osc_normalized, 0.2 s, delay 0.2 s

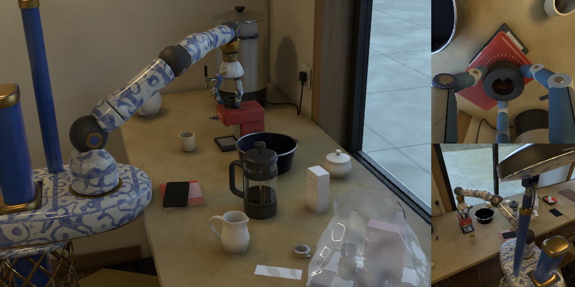R 578 324 178, 1 0 -100, -30 96 0, 54, tips 0 -34 146, 32 18 146, -30 17 146. Base. Camera 75 -1604 877, 20 89 -40, 97 -23 -4

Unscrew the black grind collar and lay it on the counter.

[0.001, -0.002, 0.003, -0.016, 0.009, 0.556, 0.45, 0.000, 0.000, 0.000, 0.000, 0.000, 0.000, 0.000, 0.000, 0.000, 0.000, 0.000, 0.000]
